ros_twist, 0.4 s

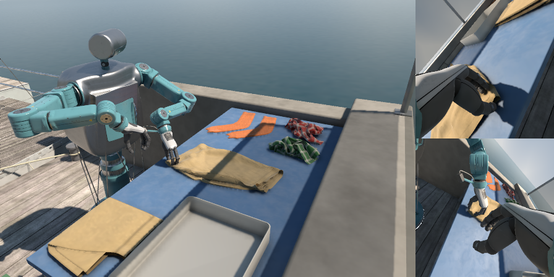R 484 -203 164, 0 -1 -100, 28 96 -1, 38, tips 15 20 124, 21 73 126, 4 73 125. L 497 -22 16, 5 -2 -100, -93 36 -6, 35, tips 15 -20 124, 21 -69 126, 4 -70 125. Base. Camera 1337 -916 752, -51 73 -46, 83 56 -3

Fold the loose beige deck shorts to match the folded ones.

right_twist: {linear: {x: 0.000, y: 0.000, z: 0.000}, angular: {x: 0.00, y: 0.00, z: 0.00}}
right_gripper: {position: 0.038}
right_thumb: {thumb_x: 0.000, thumb_y: 0.000, thumb_z: 0.000}
right_index: {index_x: 0.000, index_y: 0.000, index_z: 0.000}
right_middle: {middle_x: 0.000, middle_y: 0.000, middle_z: 0.000}
left_twist: {linear: {x: 0.008, y: -0.003, z: -0.001}, angular: {x: -0.02, y: -0.03, z: 0.00}}
left_gripper: {position: 0.021}
left_thumb: {thumb_x: -0.001, thumb_y: -0.007, thumb_z: 0.001}
left_index: {index_x: 0.000, index_y: 0.017, index_z: 0.001}
left_middle: {middle_x: 0.000, middle_y: 0.012, middle_z: 0.003}
cmd_vel: {linear: {x: 0.000, y: 0.000}, angular: {z: 0.000}}
